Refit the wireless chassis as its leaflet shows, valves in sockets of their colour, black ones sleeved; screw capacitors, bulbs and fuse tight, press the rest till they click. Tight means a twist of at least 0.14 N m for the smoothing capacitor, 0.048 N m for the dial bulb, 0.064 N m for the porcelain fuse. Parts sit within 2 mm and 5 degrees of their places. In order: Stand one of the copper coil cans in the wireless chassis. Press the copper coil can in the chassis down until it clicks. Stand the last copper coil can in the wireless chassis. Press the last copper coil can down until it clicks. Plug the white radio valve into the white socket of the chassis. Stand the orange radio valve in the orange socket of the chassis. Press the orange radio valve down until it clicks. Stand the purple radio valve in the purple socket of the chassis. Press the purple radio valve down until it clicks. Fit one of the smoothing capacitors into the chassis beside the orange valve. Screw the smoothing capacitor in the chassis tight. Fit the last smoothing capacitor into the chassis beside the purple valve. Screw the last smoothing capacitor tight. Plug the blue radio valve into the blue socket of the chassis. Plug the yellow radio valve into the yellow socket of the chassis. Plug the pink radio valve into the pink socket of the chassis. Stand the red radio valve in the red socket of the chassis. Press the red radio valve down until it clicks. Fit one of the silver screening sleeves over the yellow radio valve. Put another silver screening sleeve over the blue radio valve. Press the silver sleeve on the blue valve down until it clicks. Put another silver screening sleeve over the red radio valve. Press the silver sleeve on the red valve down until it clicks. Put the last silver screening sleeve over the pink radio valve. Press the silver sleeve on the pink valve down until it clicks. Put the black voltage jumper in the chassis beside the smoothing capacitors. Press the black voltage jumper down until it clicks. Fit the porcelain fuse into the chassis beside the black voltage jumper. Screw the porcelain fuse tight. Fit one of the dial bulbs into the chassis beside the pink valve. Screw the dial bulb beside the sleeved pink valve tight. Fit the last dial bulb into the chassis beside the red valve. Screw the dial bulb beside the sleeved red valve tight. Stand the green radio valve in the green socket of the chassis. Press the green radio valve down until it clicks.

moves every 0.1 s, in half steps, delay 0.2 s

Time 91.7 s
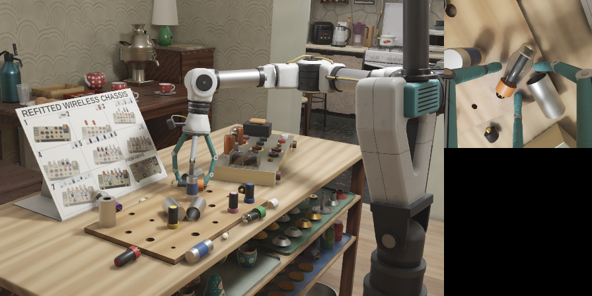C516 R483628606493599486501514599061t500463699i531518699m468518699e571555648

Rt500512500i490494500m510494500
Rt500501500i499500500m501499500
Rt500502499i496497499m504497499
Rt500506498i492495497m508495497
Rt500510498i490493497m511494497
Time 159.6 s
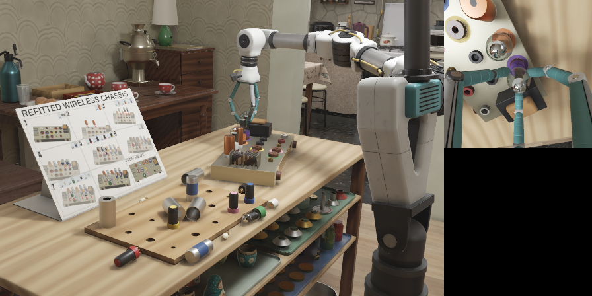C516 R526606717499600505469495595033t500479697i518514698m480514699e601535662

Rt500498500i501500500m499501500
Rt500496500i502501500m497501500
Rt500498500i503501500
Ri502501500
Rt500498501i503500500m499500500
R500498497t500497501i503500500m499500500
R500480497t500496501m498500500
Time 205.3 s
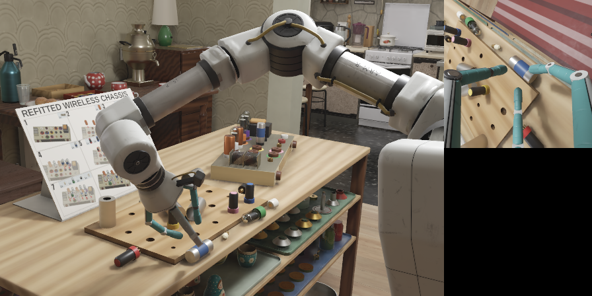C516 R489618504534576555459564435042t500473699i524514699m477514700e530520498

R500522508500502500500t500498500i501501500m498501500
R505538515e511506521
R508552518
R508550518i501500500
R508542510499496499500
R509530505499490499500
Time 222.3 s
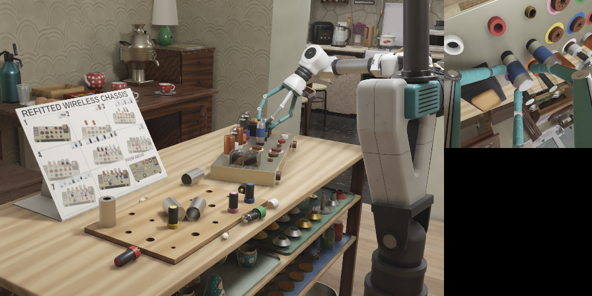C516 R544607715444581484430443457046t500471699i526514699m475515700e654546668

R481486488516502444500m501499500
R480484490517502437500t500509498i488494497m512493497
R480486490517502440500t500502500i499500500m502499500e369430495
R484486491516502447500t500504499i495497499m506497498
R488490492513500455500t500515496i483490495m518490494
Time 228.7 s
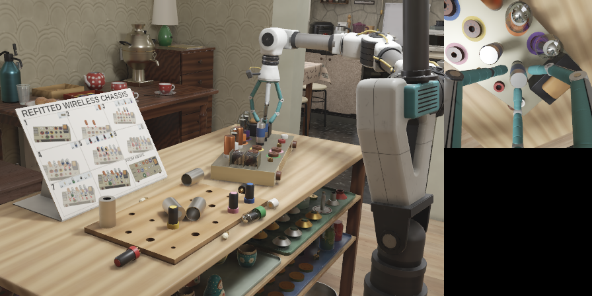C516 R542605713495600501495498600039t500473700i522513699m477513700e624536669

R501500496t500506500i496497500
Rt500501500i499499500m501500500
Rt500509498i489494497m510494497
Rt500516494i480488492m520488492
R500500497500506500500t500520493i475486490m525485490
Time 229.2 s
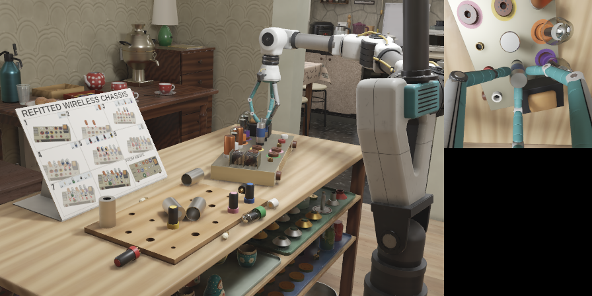C516 R542605713496600501445497583030t500479700i519511700m481511700e624537669

R500500497500544500500t500498501i500500501m501499501e494492497
R500498497497588500500t500498501i500500501m501500500
R500498497496622502500t500503499i494497498m506496498
R500500497494636503500t500509497i487494496m511492496
R500500497494642503500t500507498i489496497m507492497
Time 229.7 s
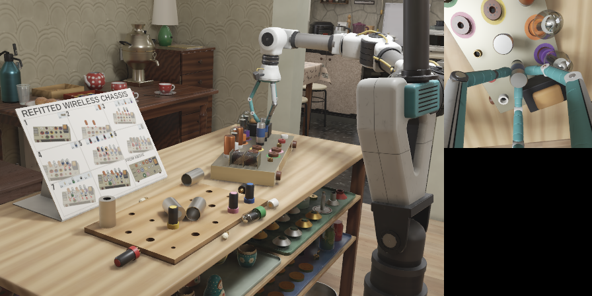C516 R542605713496600501478498598027t500481699i518509700m483512700e623536669

R501500496494644503500t500507498i490497497m508492497e499492499
R501500496493644502500m507492497
R501500496494644500500
R501500496494644500500m506492497
R501500496496644502500
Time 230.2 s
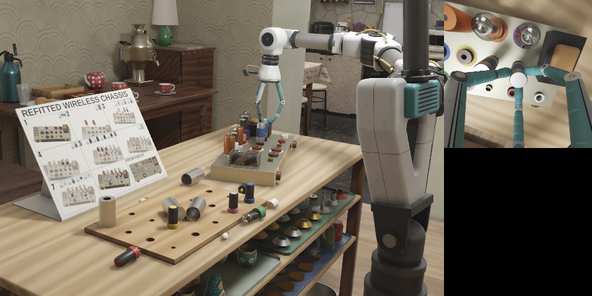C516 R542605714496600501570502572025t500482699i517509699m484511699e623535668

R501500496494644503500t500508498i489497497m507491497
R503500494494644503500i488496496m508490497e496490499
R503500494493644502500t500509497i487496496
R500498494493644502500i488497497
R500500494494644503500t500509497i489497497m508492497
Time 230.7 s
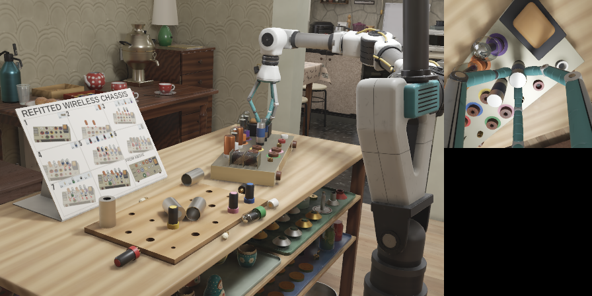C516 R542605714496600501598504480025t500481699i516508699m483510699e624534668

R500500494494644503500
R500498494494644503500t500511497i488496496m510491496
R500498494493644502500m511490496
R500498494493644502500
R500498494493644502500e491490498
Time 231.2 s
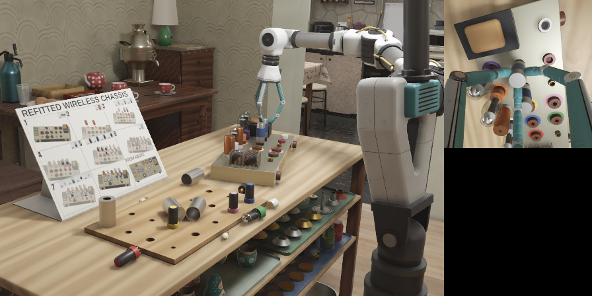C516 R542605714496600501535503407025t500481699i516508699m483510699e624533668

R500500494494644503500
R498500496496644502500
R498500496496644502500
R498500496493644502500t500510497i490496497m510490496
R498500496494644503500
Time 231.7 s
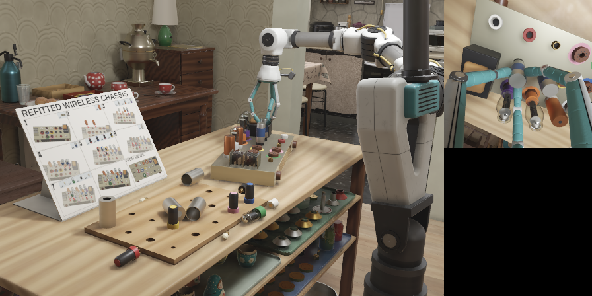C516 R542605713496600502440499420025t500481699i516509699m483509699e623531668

R500500497494644503500e493492499
R500500497494644503500
R500500497494638503500i490495497m511490495
R500500497496600502500
hold
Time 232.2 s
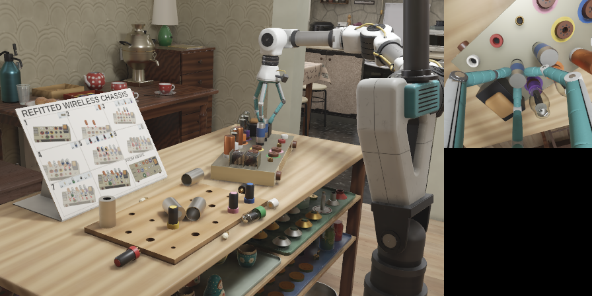C516 R542605713496600501400496507025t500481699i516509699m482509700e623529667

R500498497499522501500
hold
Rt500511497i489494497m513490495
hold
Rt500505499i494497499m506495498
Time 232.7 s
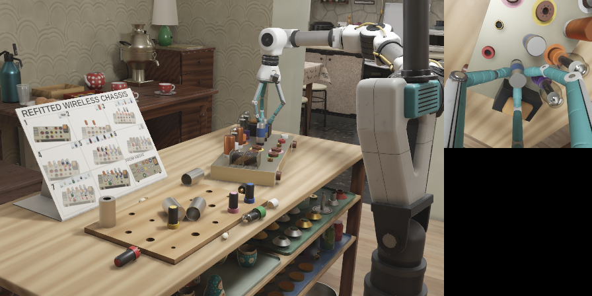C516 R542605713496600501405495531025t500481699i516509699m482509699e623529667

Rt500499500i500500499m500499500
Ri501501500m499500500
Rt500499500i501501500m499501500
Rt500499500i502501500m498501500
Rt500498500i502501500m498501500
Rt500495500i504503500m497502500
Ri504503500
Rm499502500
hold
R503502497501476499500
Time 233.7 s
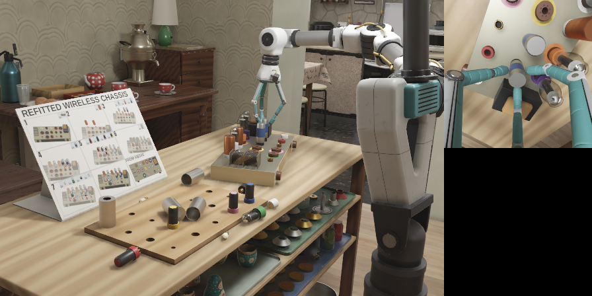C516 R542605713495600501405495531038t500474699i521512699m478512700e623529667

R503502497504434498500
R500500497506394497500
R500500497507370498500
R500500497506360497500e496508499
R501500496506358497500
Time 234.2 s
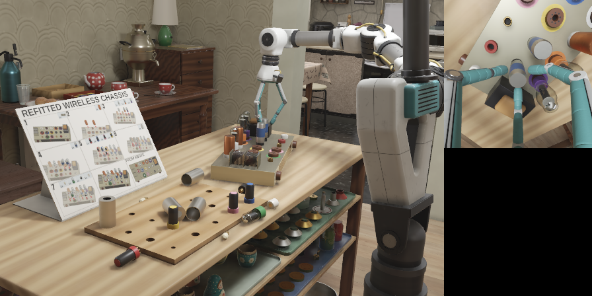C516 R542605714496600501400496494039t500474699i522513699m478513700e623530667

R501500496506356497500
R500500497507356498500
R501500499507356498500
R501500499507356498500e497504500
R501500496507356498500
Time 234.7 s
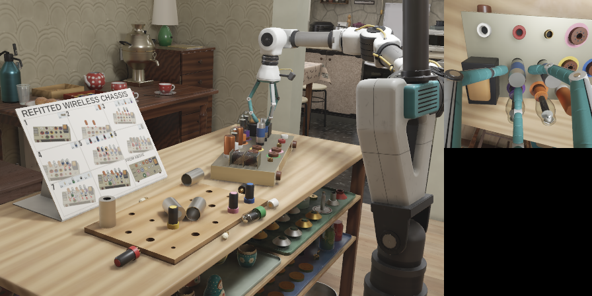C516 R542605714496600501450499413039t500474699i522513699m478513700e623532668

R501500496507356498500
R501500496506356497500
R500502497506356497500
R498500496506356497500
R498500496507356498500
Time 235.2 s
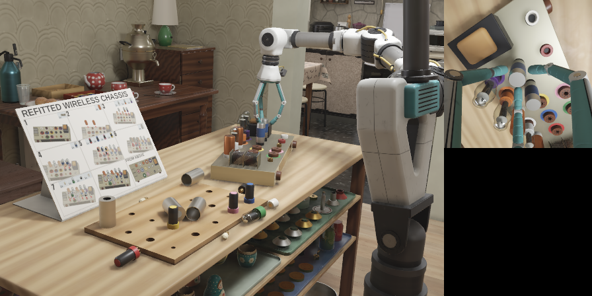C516 R542605714496600501546503411039t500474699i522513699m478513700e623533668

R501500496506356500500e496504502
R503500497506356500500
R500500497506356500500
R500500497507356498500
R500500497507356498500
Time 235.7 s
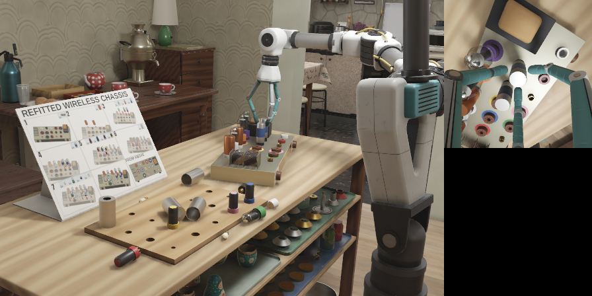C516 R542605713496600501600504492039t500474699i522513699m478513700e624534668

R500500497507356498500
R501500496507356498500e493502502
R501500496506356497500
R501500496506356497500
R501500496506356497500
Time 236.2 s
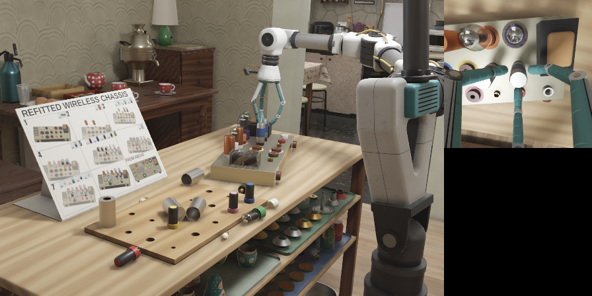C516 R542605714496600501561501580039t500474699i522513699m478513700e624535668

R500500497507356498500
R500500497506356500500
R500500497506380500500
R500500497504424498500
R501500499501464499500
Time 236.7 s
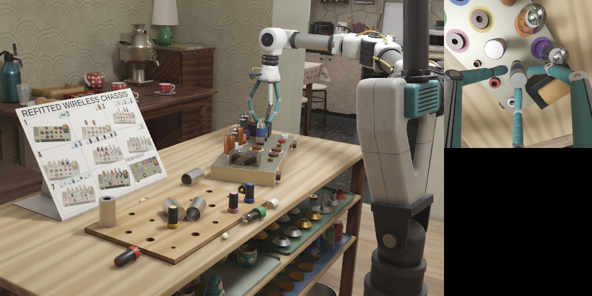C516 R542605713496600501475498597039t500474699i522513699m478513700e624537669

R501500496
Rt500504500i496498500m505497499
hold
Rt500504500i496498500m505497500
Rt500501500i499499500m501499500
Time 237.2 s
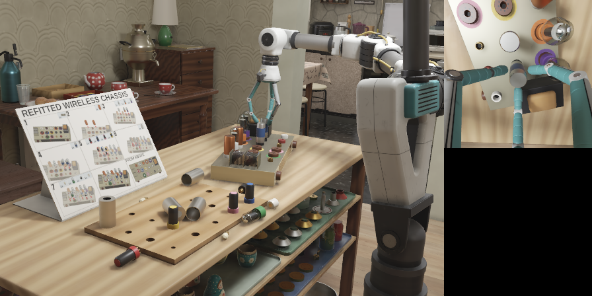C516 R542605713496600501444497583034t500476699i520512699m480512699e624537669

Rt500509497i489493496m512493496
Rt500520493i476485490m525485489
Rt500527489i466480483m536479482
Rt500517494i475486490m526485489
R500498497500524500500t500513496i479489492m522487491e494492497
R500498497499566501500t500514496i478489491m523487491
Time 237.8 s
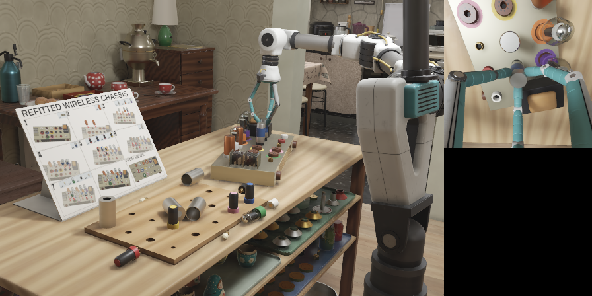C516 R542605713496600501444497583023t500483697i516509698m484509699e624537669

R500498497496606502500i477489490m523486490
R500498497494630503500
R500500497494640503500
R501500496496644502500
R501498496496644502500e493492499
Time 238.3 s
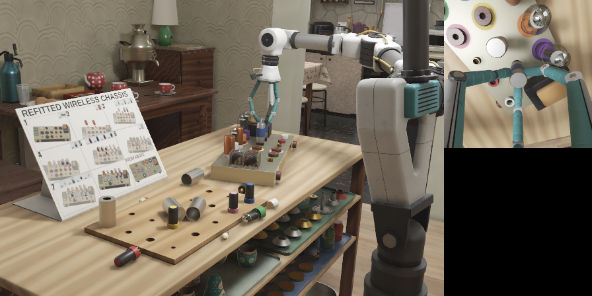C516 R542605714496600501497499600024t500482698i516509698m484509698e624536669

R501498496493644502500t500516494i476489490m524487490
R501498496494644503500
R501500496494644503500i475489490
R501498496494644503500t500516495m524486490
R501498496494644503500e493490499
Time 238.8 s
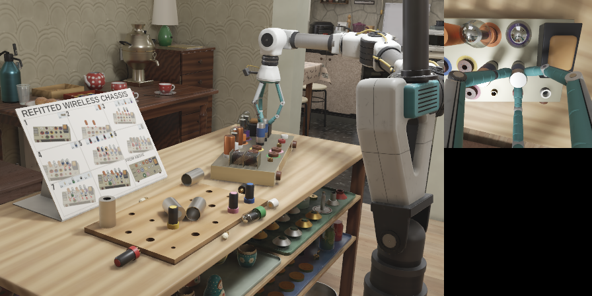C516 R542605714496600501583503556024t500482698i516509698m484510698e624535668

R501498496494644503500t500519493i471487488m528484488
R501498496493644502500t500522492i468486486m531482486
R501500496494644503500t500524490i466485484m533481484
R501500496494644503500t500524491i466485485
R500498494494644503500t500523491m532482485
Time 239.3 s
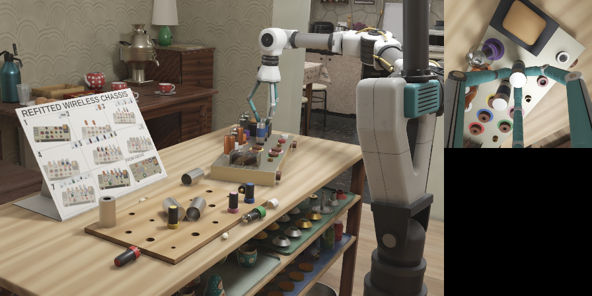C516 R542605714496600501592504461023t500482698i516508698m484509698e623534668

R500498494494644503500t500524491i466485485m533482484e493492499
R500498494493644502500
R500498494494644503500
R500498494494644503500
R500498494494644503500
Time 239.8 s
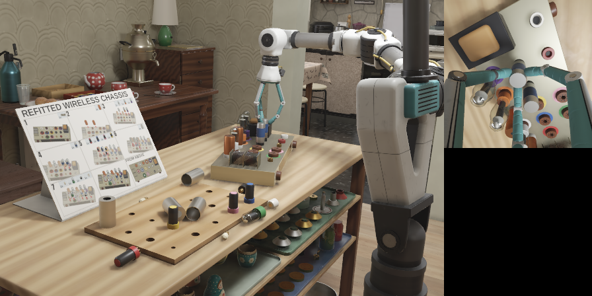C516 R542605714496600501516502401023t500482698i516508698m484509698e623532668

R500498494494646503500
R500498494494646503500e494488497
R500498494494644503500
R498498496494644503500
R498498496494644503500
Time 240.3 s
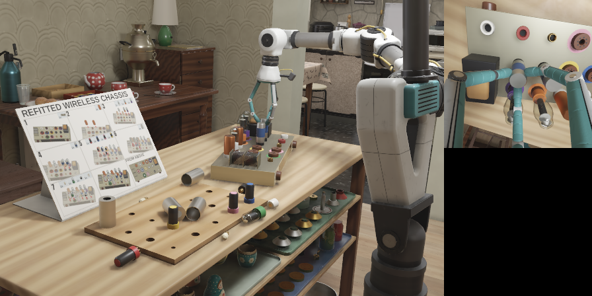C516 R542605714496600501425498434023t500482697i515509698m484509698e623531667

R498498496494644503500
R498498496496620502500
R500498497497578503500
R500498497499538501500t500523492i467485485m535482484
hold
